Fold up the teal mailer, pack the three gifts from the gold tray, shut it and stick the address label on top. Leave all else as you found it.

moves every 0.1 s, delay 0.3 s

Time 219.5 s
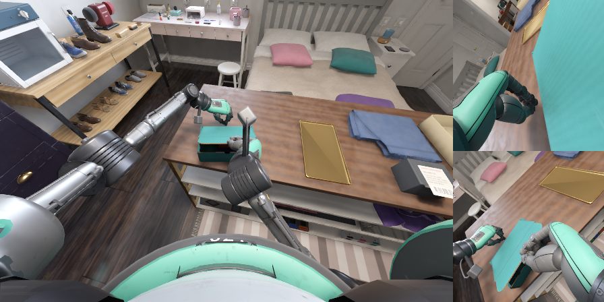C554 R506590321443549566583534545000t515542624i524551625m506551625r490541561l479541555e567605230 L500624381514597521403518484000t514458623i524451625m506449625r490459560l479459554e439569295 E500552

R496508507 Li500499500
R498513502502500499500 Lt501497499
R500519495504499498500
R501523491507499496500t500506498i499498499m500497498
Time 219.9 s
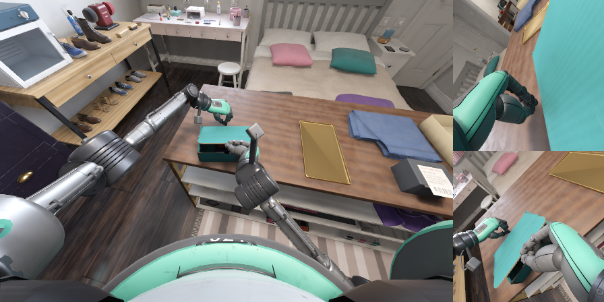C554 R504595323435543563576536554000t515542624i524551625m506551625r490541561l479541555e572604229 L500624381514597521403517484000t514459623i524452625m506449625r490459560l479459554e439569295 E500552

R501524491509498495500e518494488 L501500499
R501525493511498493500e518494491 L501500496497502500500
R500524494511498491500t500506498 L501500492495504500500i501498500
R500516498510497489500 L502499490495505500500t501498499
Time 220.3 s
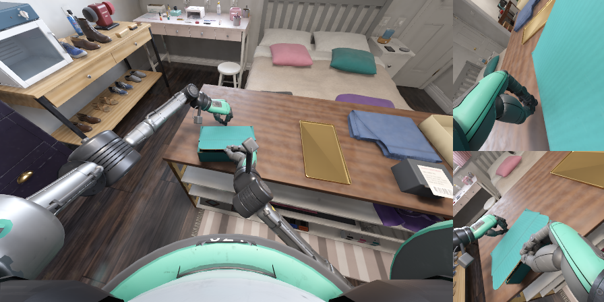C554 R504602322436542565577530556000t515543624i523550625m506551625r490541561l479541555e576603224 L500624381514597521403517484000t514459623i523452625m506449625r490459560l479459554e439569295 E500552

R500506502508496487500 L502500489496504500500
R500498505504497490500t500506498i499496499m500496499 L501500493497502500500
R500493508501499495500t500508497i498495498m500497498r499500499
R500490511t500507497m500498499l500500499 Lm500501500
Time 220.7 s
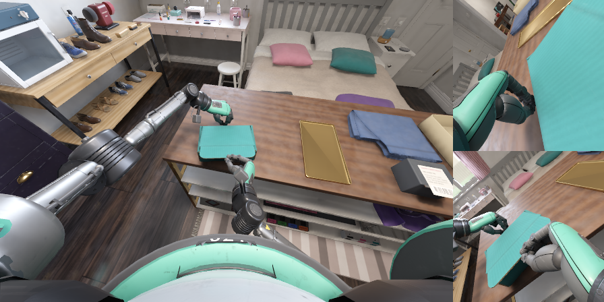C554 R504611319439538569577511562000t516544624i524552625m506551625r490541561l479541555e581600221 L500624378515598515402517488000t514459623i524453625m506449625r490459560l479459554e439569295 E500552

R500491513502500499500t499505498i499498499m500501500 Li501496501
R500499515506500503500i499499500l500499500 Lt501497499
R501508518510500508500r500500501
R502514520512500510500
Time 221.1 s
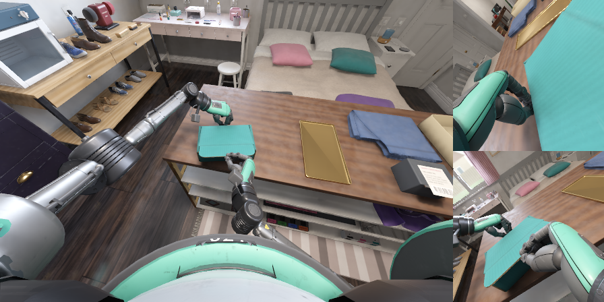C554 R504609321440541569576502565000t516544624i524550624m505546623r490541560l478541555e581601223 L500624377515598512402516489000t513460623i523454624m506449624r490459560l479459554e439569295 E500552

R502517522512500509500l501500501 Lt501497499i502495501
R500516520508500507500
R500512517505500504500m501501501 Li502496501
R501509515t500507497i499499499m501500500
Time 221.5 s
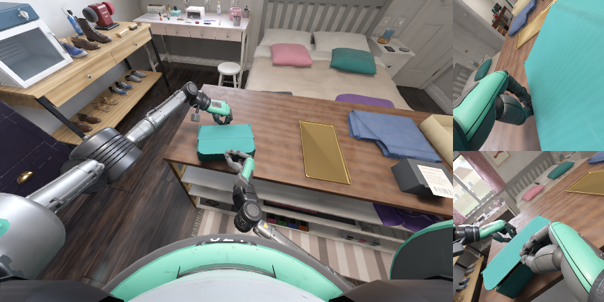C554 R504611326437523574576501565000t516543624i523549624m505546623r490541561l478540555e582601225 L500624377515598511402517489000t513460623i523454624m506449625r490459560l479459554e440569295 E500552

R501506515t500509497i499498499m500499500r500500499l500500499
R501506512500500501500t500510497i499497499m500498499r500501498e488503498
R501508507t501511496i499496499l500501498e481504486
R502507503499501500500t501512495i499495498m500497498r500501498e485503487
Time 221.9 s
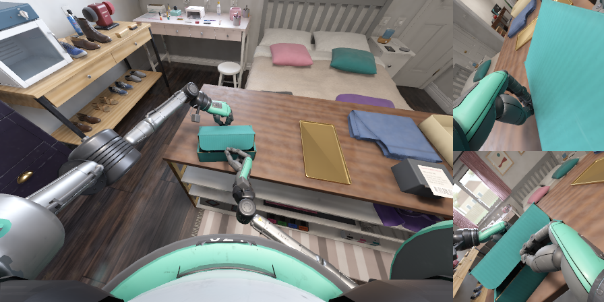C554 R503616332435515575576500565000t516543624i523550625m506547624r490541561l479540555e580602229 L500624376515598512402517489000t513460623i524453625m506449625r490459560l479459554e439569295 E500552

Rt501513495
Rt500505498i499498499m500500501r500501497l500501498
Rt499502499i499500500m500502501r500501499
Rt499502499i500501500m499502501r500500501l501500500
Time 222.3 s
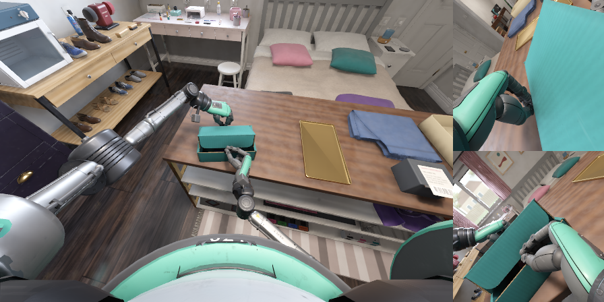C554 R503618335435514575576501565000t516544624i524550625m506547623r490542559l478541554e575603225 L500624376515598512402517489000t513460623i524453625m506449625r490459560l479459554e439569295 E500552

Rr500499502l501499502
Rm499502501r500499502 L501498500
R501503501 L501488502
Rt500502498m500502501r500500501l500500501 L501475503498498499500
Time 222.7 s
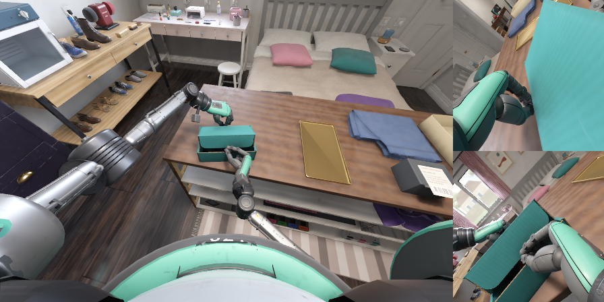C554 R504618335435514575576500565000t516543624i523551625m506548624r490542559l479541553e574603224 L500624376515598512402517489000t513460623i524453625m506449625r490459560l479459554e439569295 E500552

Rt500502499m500502501 L500466496494494498500t501497500
Rt500502499 L499465484491492498500e472498495
L500472470493494499500i500498500
L502482462t501497499
